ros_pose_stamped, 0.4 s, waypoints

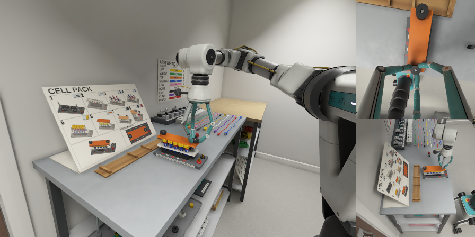R 414 -150 92, 0 0 -100, -51 -86 0, 22, tips 0 -17 198, 17 5 199, -13 12 199. Base. Camera 278 393 325, 35 -90 -27, -93 -37 5
pose: {position: {x: 0.4138, y: -0.1500, z: 0.0919}, orientation: {x: 0.964, y: -0.266, z: 0.002, w: 0.001}}
gripper: {position: 0.0222}
thumb: {thumb_x: 0.0000, thumb_y: -0.0174, thumb_z: 0.1983}
index: {index_x: 0.0166, index_y: 0.0053, index_z: 0.1985}
middle: {middle_x: -0.0127, middle_y: 0.0124, middle_z: 0.1987}
base: {forward: 0.0000, left: 0.0000, turn_left: 0.000}

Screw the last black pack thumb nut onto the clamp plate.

pose: {position: {x: 0.4142, y: -0.1505, z: 0.0925}, orientation: {x: 0.954, y: -0.298, z: 0.000, w: 0.000}}
gripper: {position: 0.0270}
thumb: {thumb_x: 0.0000, thumb_y: 0.0113, thumb_z: 0.1876}
index: {index_x: -0.0237, index_y: -0.0018, index_z: 0.1826}
middle: {middle_x: 0.0130, middle_y: -0.0224, middle_z: 0.1808}
base: {forward: 0.0000, left: 0.0006, turn_left: 0.000}
